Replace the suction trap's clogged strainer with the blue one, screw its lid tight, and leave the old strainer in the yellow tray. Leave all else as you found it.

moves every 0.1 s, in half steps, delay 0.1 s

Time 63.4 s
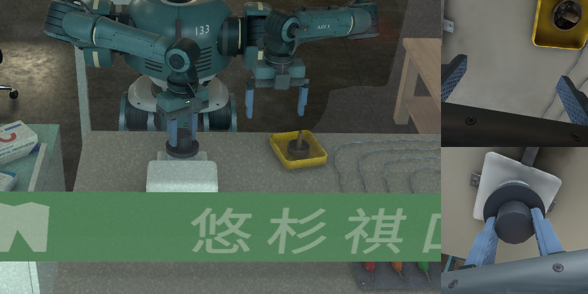C534 R489735603500600499413499451040e420677635 L540720611501600497599499513110e594683662

R499498498502614499500
R499498498502614499500
R499498498502614499500
R499498498502614499500e514472520
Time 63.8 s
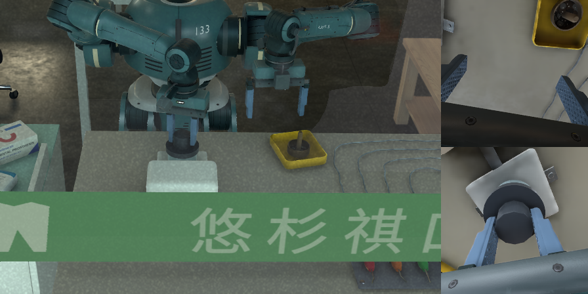C534 R489735603500600499405500532040e422672638 L540720611501600497599499513110e594683662

R499498498502612499500
R499498498502602499500
R499498498502590499500
R499498498502584499500
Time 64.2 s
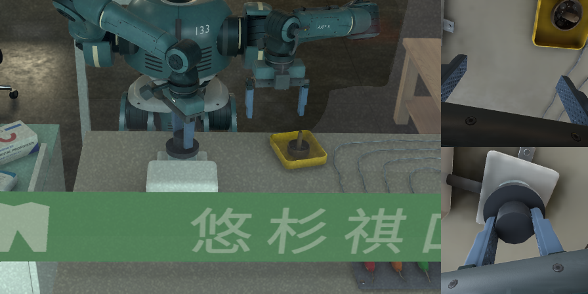C534 R489735603500600500454500589040e426666642 L540720611501600497599499513110e594683662

R499498498502578499500
R499498498502556499500
R497498499502532499500
R497498499502516499500
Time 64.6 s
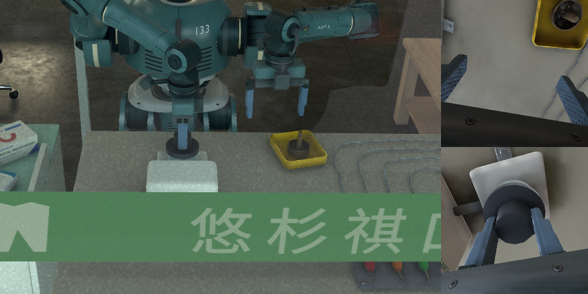C534 R489735603500600500500500600040e428663644 L540720611501600497599499513110e594683662

hold
hold
R497498499500500500510
hold
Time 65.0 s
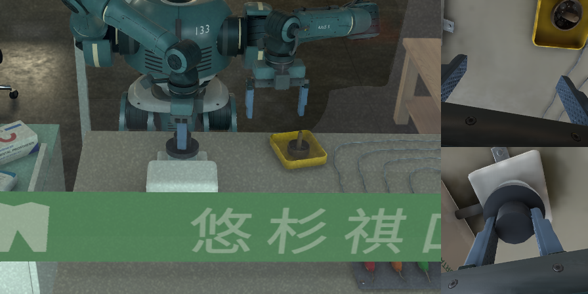C534 R489735603500600500504500600040e429663645 L540721611501600497599499513110e594683662

hold
hold
R503500501502496499500
R502500499502472499500
